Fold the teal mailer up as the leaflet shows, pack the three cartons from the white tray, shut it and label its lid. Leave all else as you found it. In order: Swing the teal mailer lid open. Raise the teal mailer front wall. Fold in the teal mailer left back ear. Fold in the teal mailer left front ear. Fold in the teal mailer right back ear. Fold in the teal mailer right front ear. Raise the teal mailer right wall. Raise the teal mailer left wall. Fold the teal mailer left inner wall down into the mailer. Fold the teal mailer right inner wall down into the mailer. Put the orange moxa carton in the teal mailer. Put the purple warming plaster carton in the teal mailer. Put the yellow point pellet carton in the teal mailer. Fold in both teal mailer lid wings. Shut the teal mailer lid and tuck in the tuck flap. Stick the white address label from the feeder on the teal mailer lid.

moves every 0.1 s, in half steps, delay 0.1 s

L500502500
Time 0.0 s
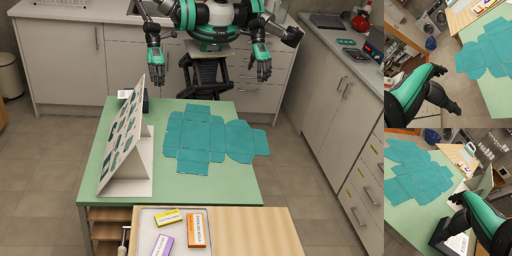C536 R476676582501600499530499405096t515488623i521606624m504606625r487607622l472604602e433598676 L589665588500600501469499595096t515512623i521394624m504394625r487393622l472396602e645643662

R475496493500504494500 L512504508500502500500
R440486479499512487500 L529508519500504500500
R413478470499516481500 L543510526500506500500
R404476469500518478500 L546512529500508500500
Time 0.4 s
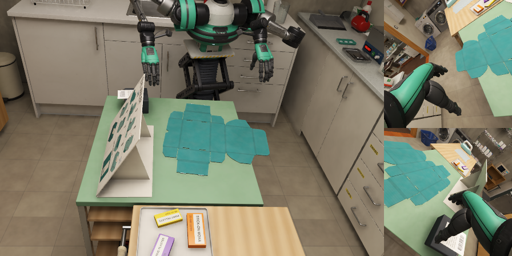C536 R471675580505600499527498404096t515488623i521606624m504606625r487607622l472604602e431600678 L591666590500600501470499595096t515512623i521394624m504394625r487393622l472396602e647644664

R404478469500518478500 L548512528500508500500
R406478469500518478500 L547512526500508500500
R405478467500518478500 L547512526500508500500
R403478468500518478500 L547512526500508500500
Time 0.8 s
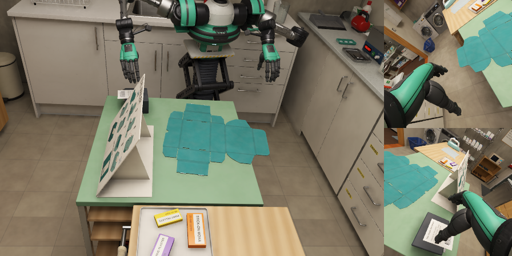C536 R450669573522597497512494401096t515488623i521606624m504606625r487607622l472604602e426609681 L602668596500600500476500597096t515512623i521394624m504394625r487393622l472396602e656646673

R404478469499520481500 L547512526500506500500
R406478469499520481500 L545512527500506500500e533498551
R406478469498518479500 L546512529500508500500
R406478469498518479500 L548512528500508500500
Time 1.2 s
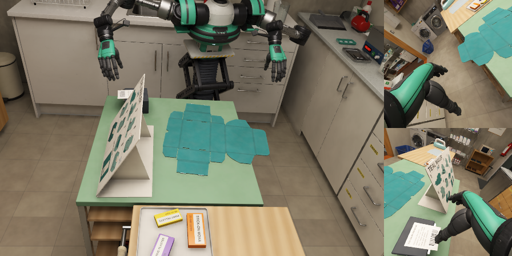C536 R431664566536593493498494400096t515488623i521606624m504606625r487607622l472604602e424617677 L611670602500600500481500598096t515512623i521394624m504394625r487393622l472396602e663647684

R406478469500518478500 L547512526500506500500
R406476469501518480500 L547512526502506499500
R428486477500514485500 L536508520502506499500
R463496489 L517506510
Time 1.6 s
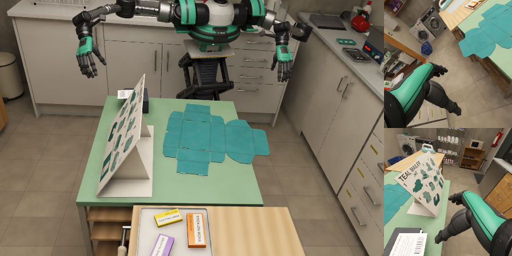C536 R413659559549586488486495401096t515488623i521606624m504606625r487607622l472604602e425626667 L621672608500600500486500599096t515512623i521394624m504394625r487393622l472396602e668647695

hold
hold
R510500503499500503500
R548502518499494507500 L500500500
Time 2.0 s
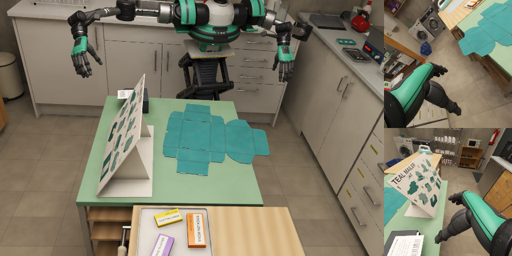C536 R410659558550586487484495401096t515488623i521606624m504606625r487607622l472604602e425629663 L622672608500600500487500599096t515512623i521394624m504394625r487393622l472396602e669647698

R592506537498488512500
R618510552500484515500e498428581
R625510554500482515500e504440569
R623510550501482514500e509448555
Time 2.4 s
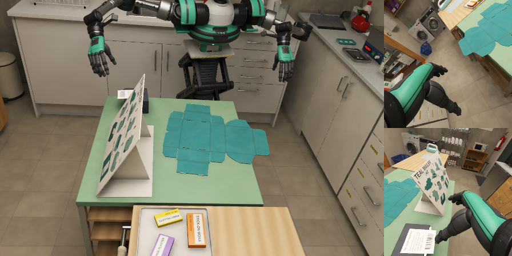C536 R428660566543590490493493401096t515488623i521606624m504606625r487607622l472604602e424619675 L622672609500600500487500599096t515512623i521394624m504394625r487393622l472396602e669647698

R622512546501482513500e513454542
R623512544500482515500
R626512540500482515500
R627512533500482515500
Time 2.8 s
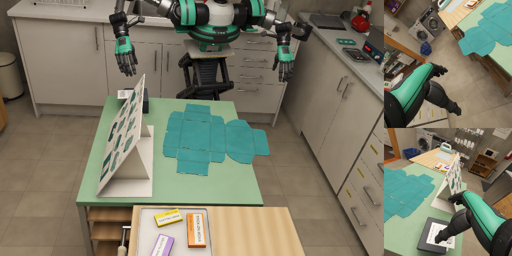C536 R453662576534594495506492400096t515488623i521606624m504606625r487607622l472604602e427608685 L622672608500600500487500599096t515512623i521394624m504394625r487393622l472396602e669647698

R627514527499482513500
R628516520499480513500e526454468
R629516515501482513500
R631518510501482514500
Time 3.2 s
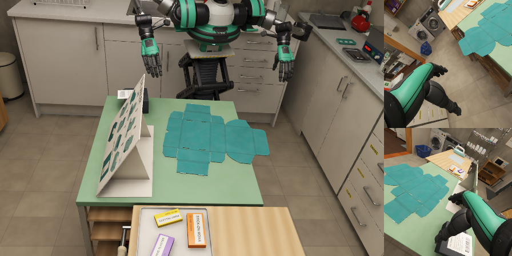C536 R479665581524597498519493402096t515488623i521606624m504606625r487607622l472604602e431599683 L622672608500600500487500599096t515512623i521394624m504394625r487393622l472396602e669647698

R630518506500482515500
R631520506499482513500e558452423
R632520508499482513500e549476418
R632518508499482513500e542498410
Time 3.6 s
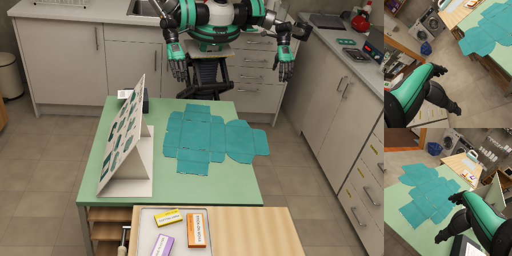C536 R505668583513599501532496405096t515488623i521606624m504606625r487607622l472604602e442588669 L622672608500600500487500599096t515512623i521394624m504394625r487393622l472396602e669647698

R629516505497482514500e539516405
R628516503497484514500e549522401
R620516504498484512500e555524407
R578510501498490505500e539516441
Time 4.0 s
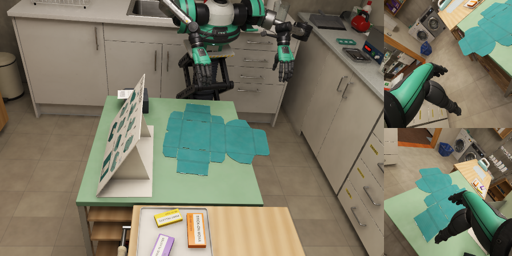C536 R528671584503600501542500409096t515488623i521606624m504606625r487607622l472604602e452589649 L622672608501600500487500599096t515512623i521394624m504394625r487393622l472396602e669647698

R530502499e513510478
hold
R496498500
R497498499 L500498500
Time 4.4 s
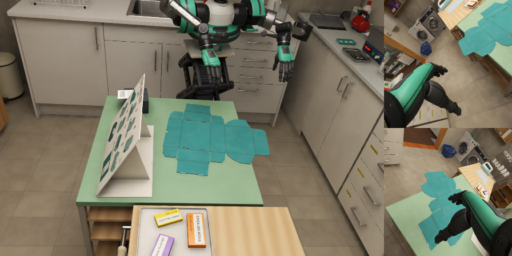C536 R538672585500600500546500411096t515488623i521606624m504606625r487607622l472604602e457591642 L622672609500600500487500599096t515512623i521394624m504394625r487393622l472396602e669647698

R500488500e496492501 L500488500498500501500e494508500
R500470500e497478503 L501470502e486512497
R500456500e498462505 L499456503e479508496
R499458503e501458504 L499460503e474504495
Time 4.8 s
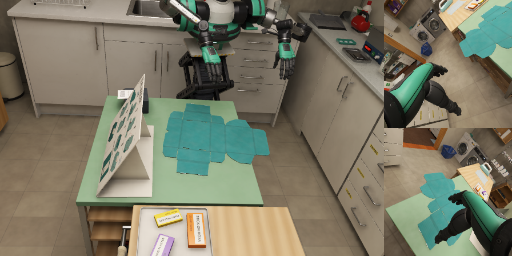C536 R538668585500600500546500411096t515488623i521606624m504606625r487607622l472604602e456590642 L622668608500600499487501599096t515512623i521394624m504394625r487393622l472396602e668648698

R500468500e503464501 L498472501e474506495
Re503482497 Le478520494
R499504498 L501504497
hold
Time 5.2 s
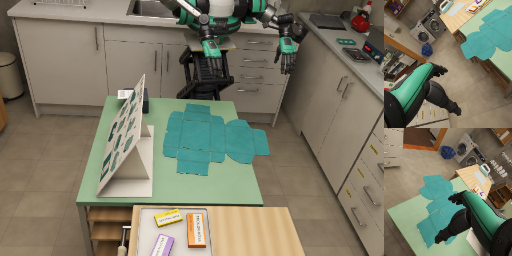C536 R538663585500600500546500411096t515488623i521606624m504606625r487607622l472604602e456583643 L622663609500600499487501599096t515512623i521394624m504394625r487393622l472396602e663650697

L501500497500500500500
hold
R501500502 L499498503
B500503496
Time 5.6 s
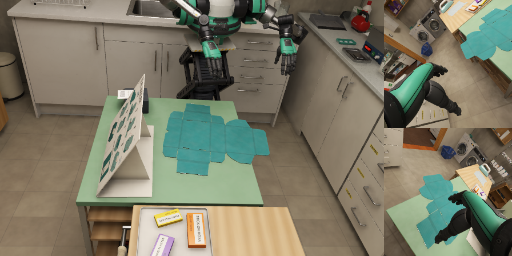C536 R538663585500600500546500411096t515488623i521606624m504606625r487607622l472604602e456583643 L622663608500600500487500599096t515512623i521394624m504394625r487393622l472396602e663651696

B502509489
B504518479
B505526470
B507534460
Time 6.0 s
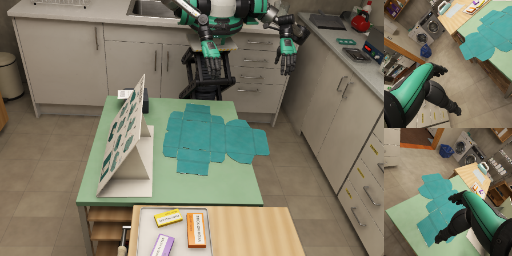C536 R537663585501600500543500410096t515488623i521606624m504606625r487607622l472604602e458583645 L621663606500600500490500600096t515512623i521394624m504394625r487393622l472396602e666651693

B509540451
B511547443
B512553436
B514559429
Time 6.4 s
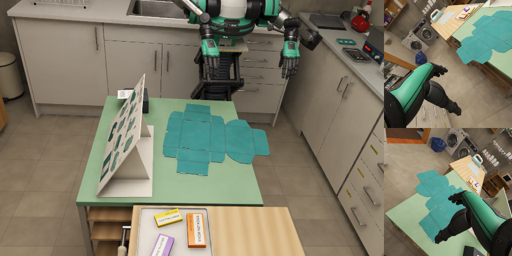C536 R536663588500600500531500405096t515488623i521606624m504606625r487607622l472604602e465583659 L623663598500600500503500600096t515512623i521394624m504394625r487393622l472396602e678651678

B516563424
B517567420
R501502497 B518569417
B518570414
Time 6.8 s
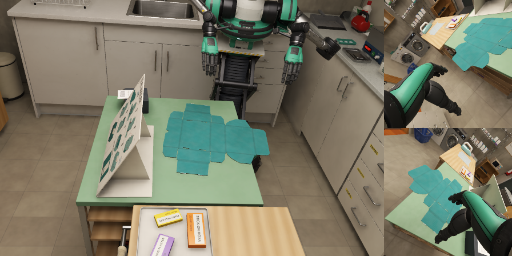C536 R536663594500600500510500401096t515488623i521606624m504606625r487607622l472604602e481583677 L623663585500600500524501597096t515512623i521394624m504394625r487393622l472396602e693651651

B519571413
B519571414
B518570415
B517568418
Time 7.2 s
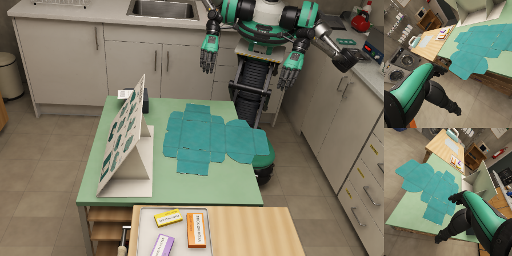C536 R536663600500600500483500402096t515488623i521606624m504606625r487607622l472604602e503583694 L617663568500600500550500587096t515512623i521394624m504394625r487393622l472396602e702651617

B516565422
B515561427
B513556432
B512550439
